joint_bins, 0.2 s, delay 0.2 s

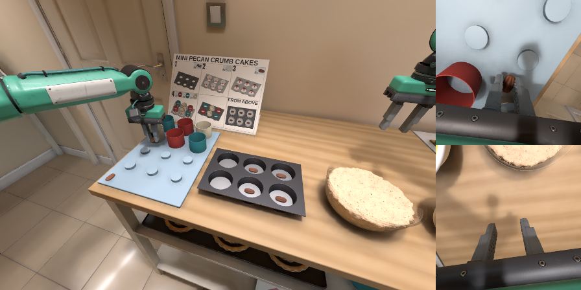R joints 133 70 -112 96 -74 106 -135, 521 -482 1014, 0 0 -100, 32 95 0, 36. L joints 111 37 -109 87 107 -86 42, 652 224 891, 0 0 -100, 8 100 0, 16. Torso joints 452. Base. Head -1 38. Camera 142 -2 1255, 79 -2 -62, -2 -100 0

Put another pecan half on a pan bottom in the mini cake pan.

128 128 128 128 128 128 128 83 133 116 127 135 135 133 186 34 128 128 128 128 128 128
